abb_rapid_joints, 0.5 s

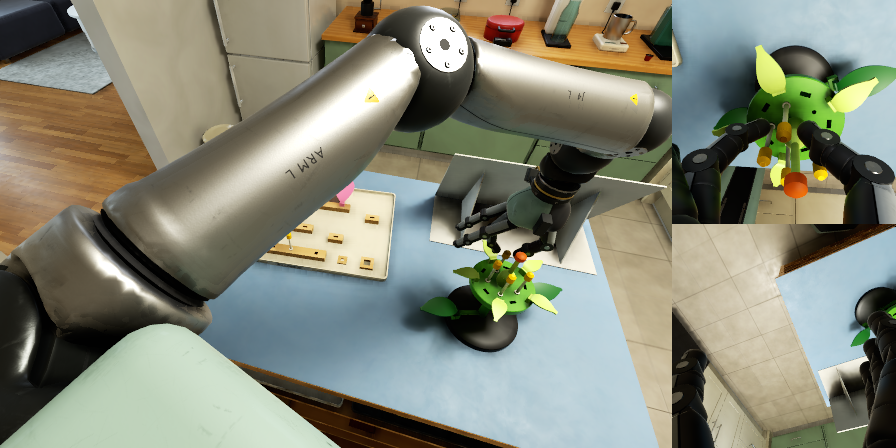R joints -11 146 20 103 -73 52 37, 464 -377 481, 0 0 -100, 0 100 0, 126, tips 0 -75 145, 23 74 147, 0 74 147, -23 74 147. L joints 108 -10 -127 55 -69 37 -100, 623 -18 217, -2 5 -100, 26 -96 -5, 22, tips 0 20 145, 23 -93 137, 0 -19 147, -23 -94 137. Torso joints 851. Base. Head 34 48. Camera 122 41 716, 56 37 -74, 55 -83 0
T_ROB_R: MoveAbsJ [-11.3,145.9,19.7,102.6,-73.0,52.4,37.2], vmax, fine, tool0;
T_ROB_R: g_MoveTo 126.1;
T_ROB_R: Set_thumb [0.0,-75.3,145.1];
T_ROB_R: Set_index [23.0,73.6,146.7];
T_ROB_R: Set_middle [0.0,73.6,146.7];
T_ROB_R: Set_ring [-23.0,73.6,146.7];
T_ROB_L: MoveAbsJ [107.5,-10.1,-126.9,54.9,-69.1,36.6,-99.5], vmax, fine, tool0;
T_ROB_L: g_MoveTo 21.6;
T_ROB_L: Set_thumb [0.0,20.3,145.3];
T_ROB_L: Set_index [23.0,-92.9,136.9];
T_ROB_L: Set_middle [0.0,-19.0,147.2];
T_ROB_L: Set_ring [-23.0,-93.8,136.5];
Set_torso [850.7];
Set_base [0.0,0.0,0.0];
Set_head [33.5,47.8];

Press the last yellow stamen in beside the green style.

T_ROB_R: MoveAbsJ [-11.2,145.9,19.7,102.7,-73.1,52.4,37.3], vmax, fine, tool0;
T_ROB_L: MoveAbsJ [109.8,-8.7,-126.0,57.0,-70.3,37.2,-99.8], vmax, fine, tool0;
T_ROB_L: g_MoveTo 23.6;
T_ROB_L: Set_thumb [0.0,21.5,145.2];
T_ROB_L: Set_index [23.0,-102.4,128.9];
T_ROB_L: Set_middle [0.0,-19.0,146.2];
T_ROB_L: Set_ring [-23.0,-102.0,129.3];
Set_head [33.6,47.7];
